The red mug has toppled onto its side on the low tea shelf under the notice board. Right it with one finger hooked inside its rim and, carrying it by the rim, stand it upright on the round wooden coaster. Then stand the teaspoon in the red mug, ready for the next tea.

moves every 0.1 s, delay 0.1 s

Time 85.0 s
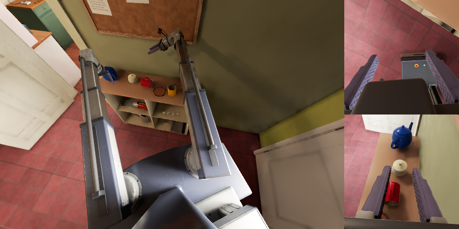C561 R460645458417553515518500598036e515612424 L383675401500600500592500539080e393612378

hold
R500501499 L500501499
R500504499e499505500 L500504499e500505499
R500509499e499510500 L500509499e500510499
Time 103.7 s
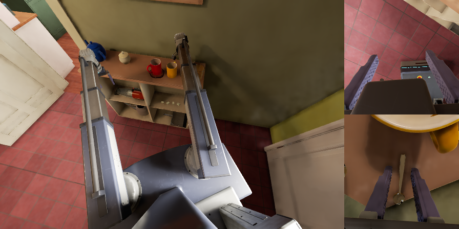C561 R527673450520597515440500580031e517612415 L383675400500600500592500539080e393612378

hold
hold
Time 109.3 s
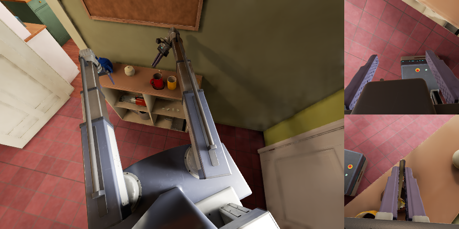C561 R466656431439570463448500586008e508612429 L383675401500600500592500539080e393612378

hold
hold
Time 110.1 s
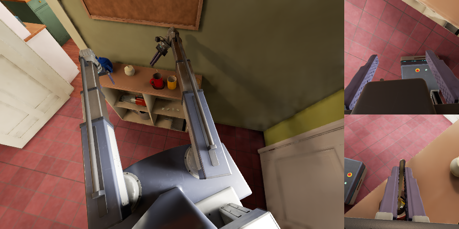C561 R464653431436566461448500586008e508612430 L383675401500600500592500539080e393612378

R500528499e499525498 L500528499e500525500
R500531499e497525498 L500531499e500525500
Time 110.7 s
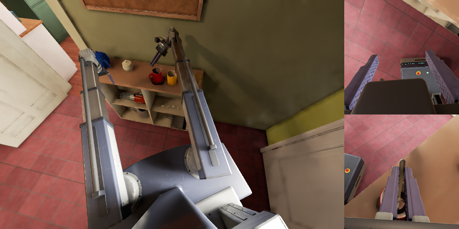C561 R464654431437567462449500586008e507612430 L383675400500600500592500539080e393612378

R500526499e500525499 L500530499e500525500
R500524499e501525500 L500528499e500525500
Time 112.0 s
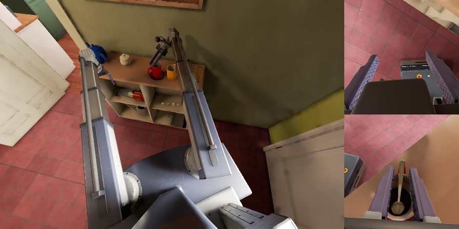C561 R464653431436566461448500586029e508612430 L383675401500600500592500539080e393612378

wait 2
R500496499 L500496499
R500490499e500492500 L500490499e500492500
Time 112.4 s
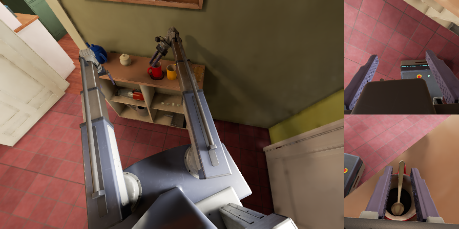C561 R464653431436566461448500586030e508612430 L383675401500600500592500539080e393612378

R500482499e500483500 L500482499e500483500
R500474499e501478500 L500474499e500478500
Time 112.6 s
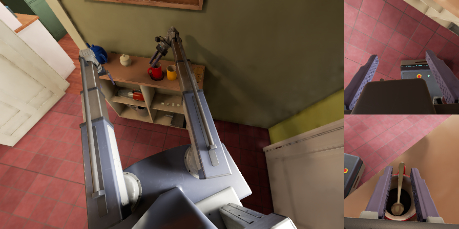C562 R464653431436566461448500586030e508613430 L383675401500600500592500539080e393613378

R500468499e503475501 L500468499e500475500
R500467499e503475501 L500467499e500475500
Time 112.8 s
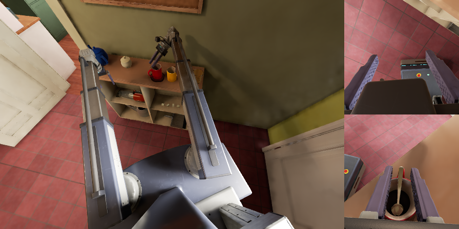C561 R464653431435566461448500586030e508613430 L383675401500600500592500539080e393613378

R501469499e502475501 L500468499e500475500
R501470499e501475500 L500467499e500475500
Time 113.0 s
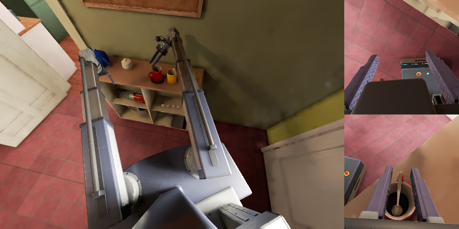C561 R464653431435564460449500586030e508612430 L383675401500600500592500539080e393612378

R500473499e500475499 L500469499e500475500
R500479499e498477498 L500475499e500477500
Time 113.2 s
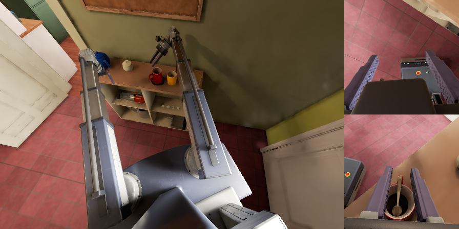C561 R464653431435564460448500586030e509613430 L383675401500600500592500539080e393613378

R500488499
hold
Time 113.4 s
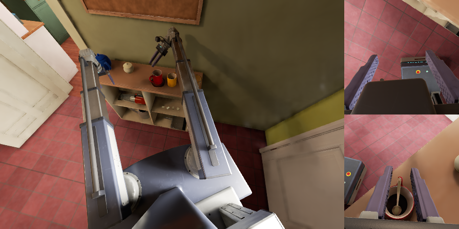C561 R464653431436566461448500586030e508613430 L383675401500600500592500539080e393613378

hold
hold
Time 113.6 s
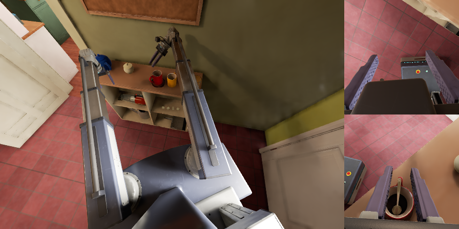C561 R464653431436566461448500586030e508612430 L383675401500600500592500539080e393612378

L501498499
hold
hold
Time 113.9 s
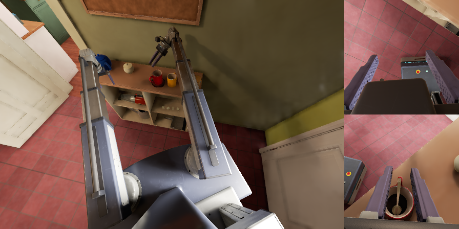C561 R464653431436566461448500586030e508612430 L383675401500600500592500539080e393612378

hold
hold
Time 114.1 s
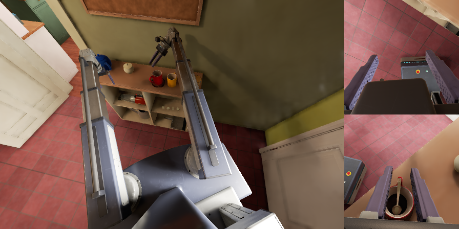C561 R464653431436566461448500586030e508612430 L383675401500600500592500539080e393612378

hold
hold
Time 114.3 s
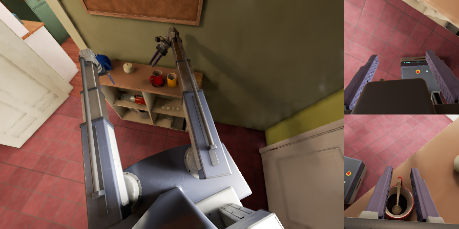C561 R464653431436566461448500586030e508612430 L383675400500600500592500539080e393612378

hold
hold
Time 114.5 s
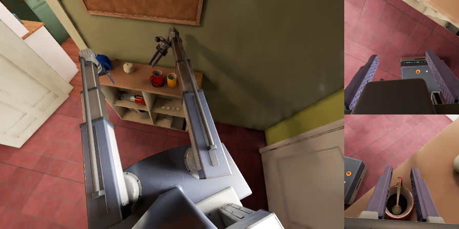C561 R464653431436566461448500586030e508612430 L383675401500600500592500539080e393612378

hold
hold
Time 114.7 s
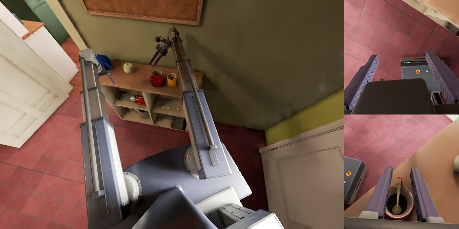C561 R464653431436566461448500586030e508612430 L383675401500600500592500539080e393612378

done
